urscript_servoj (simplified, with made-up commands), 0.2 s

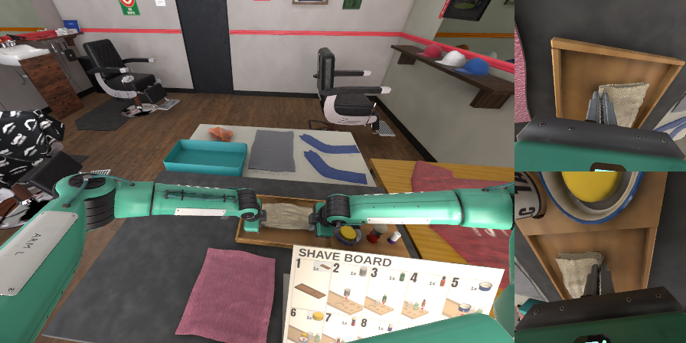R joints 76 61 -109 116 -132 54 -5, 523 -295 41, 34 7 -94, -92 24 -32, 4. L joints 80 9 -111 88 63 -53 165, 576 -94 37, 25 -24 -94, 92 -25 31, 4. Torso joints 697. Base. Head -9 41. Camera 139 -17 696, 74 -12 -66, -16 -99 0
right: servoj([1.3186, 1.0656, -1.9033, 2.0303, -2.2981, 0.9396, -0.0900])
right: rq_move(246)
left: servoj([1.3886, 0.1547, -1.9329, 1.5387, 1.1057, -0.9237, 2.8749])
left: rq_move(246)
set_torso([0.697])
set_base([0.000, 0.000, 0.0000])
set_head([-0.1657, 0.7156])

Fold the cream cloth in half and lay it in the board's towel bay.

right: servoj([1.2916, 1.0709, -1.9071, 2.0562, -2.3809, 0.9435, -0.0358])
right: rq_move(251)
left: servoj([1.3588, 0.1698, -1.9216, 1.5777, 1.0114, -0.9431, 2.9265])
left: rq_move(251)
set_torso([0.698])
set_base([0.000, 0.000, 0.0001])
set_head([-0.1646, 0.7156])
